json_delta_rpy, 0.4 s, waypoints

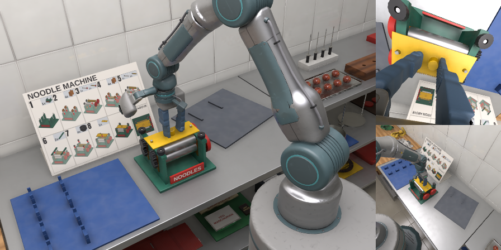R 538 45 146, 1 1 -100, 20 98 1, 34. Base. Camera -326 705 928, 62 -54 -57, -68 -73 -5

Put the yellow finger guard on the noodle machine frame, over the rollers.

{"arm": {"position": {"x": -0.3, "y": 0.9, "z": 14.0}, "rotation": {"roll": -0.1, "pitch": 0.0, "yaw": 0.0}}, "base": {"forward": 0.0, "left": 0.1, "turn_left": 0.0}}
